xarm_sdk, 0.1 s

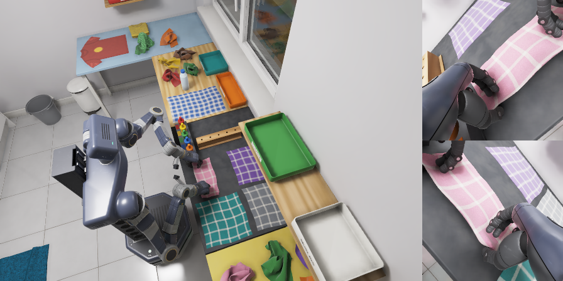R 395 -90 16, 1 0 -100, 94 35 1, 26, tips 15 27 124, 24 68 125, 6 68 125, -10 40 66, -22 39 60. L 398 88 16, 1 0 -100, -98 21 -1, 26, tips 15 -27 124, 24 -69 125, 6 -69 125, -10 -40 66, -21 -39 60. Base. Camera 361 -652 1338, 12 56 -82, 95 -29 -6
right.set_servo_cartesian([395.0, -89.5, 15.7, 179.6, -0.1, 110.5])
right.set_gripper_position(233)
right.move_thumb(15.0, 27.0, 123.8)
right.move_index(23.5, 68.3, 125.4)
right.move_middle(6.0, 68.2, 124.9)
right.move_ring(-9.8, 40.1, 66.4)
right.move_little(-21.6, 38.6, 59.8)
left.set_servo_cartesian([398.1, 87.9, 15.8, -179.6, -0.2, -101.8])
left.set_gripper_position(233)
left.move_thumb(15.1, -27.3, 124.2)
left.move_index(23.6, -68.5, 125.4)
left.move_middle(6.2, -68.6, 125.2)
left.move_ring(-9.9, -40.1, 65.6)
left.move_little(-20.9, -39.2, 59.6)
base.move(0.0, 0.0, 0.0)

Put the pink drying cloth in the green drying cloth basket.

right.set_servo_cartesian([392.1, -88.1, 15.3, 179.8, -0.1, 110.5])
right.set_gripper_position(179)
right.move_thumb(15.2, 29.4, 124.6)
right.move_index(23.5, 63.3, 125.5)
right.move_middle(6.0, 64.2, 125.9)
right.move_ring(-9.9, 40.2, 67.0)
right.move_little(-21.4, 38.4, 59.8)
left.set_servo_cartesian([393.5, 87.8, 14.3, -179.9, -0.2, -101.9])
left.set_gripper_position(163)
left.move_thumb(15.2, -30.7, 124.0)
left.move_index(23.5, -64.3, 125.3)
left.move_middle(6.2, -63.6, 125.2)
left.move_ring(-9.9, -40.1, 65.4)
left.move_little(-20.6, -39.2, 59.9)
base.move(-0.1, 0.0, 0.0)
